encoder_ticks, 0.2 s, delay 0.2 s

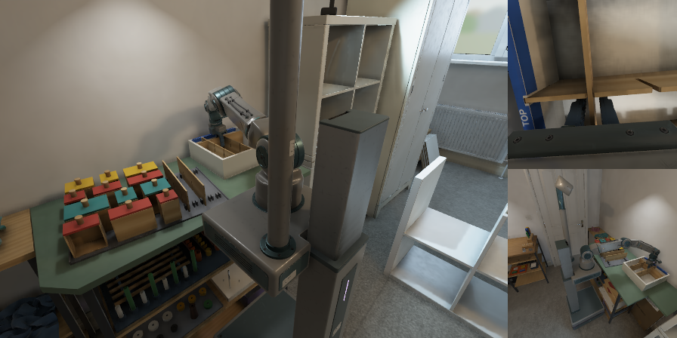R joints 12 74 -19 41 11 65 70, 732 -260 63, 0 -15 -99, -100 4 0, 20. Torso joints 611. Base. Camera -382 501 617, 65 -59 -48, -68 -74 -2
2187,2887,1827,2511,2179,2782,2843,20,611,0,0,2048

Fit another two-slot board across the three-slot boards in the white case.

2184,2841,1823,2518,2174,2820,2839,20,611,0,0,2048
